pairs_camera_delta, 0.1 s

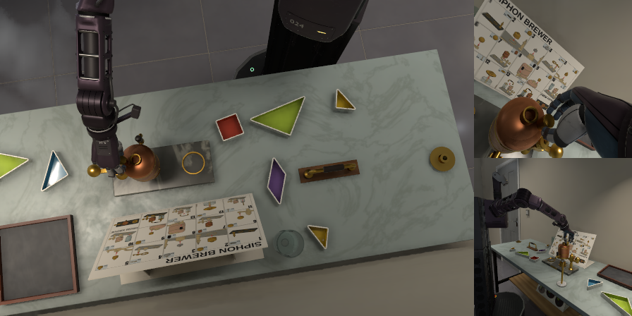R -291 6 1055, 1 17 98, -3 98 -17, 21, tips 12 23 103, 21 56 104, 2 57 105, -8 34 51, -18 34 46. Base. Camera 1266, 0 -18 -98

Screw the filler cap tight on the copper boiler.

position x=+1 y=+0 z=+0 rotation rx=+0.0 ry=-0.7 rz=-1.4 grip=+8 thumb thumb_x=-1 thumb_y=-4 thumb_z=+1 index index_x=+0 index_y=+5 index_z=+1 middle middle_x=+2 middle_y=+2 middle_z=+1 ring ring_x=+0 ring_y=+0 ring_z=+2 little little_x=+0 little_y=+0 little_z=+2 | base forward=+0 left=+0 turn_left=+0.0
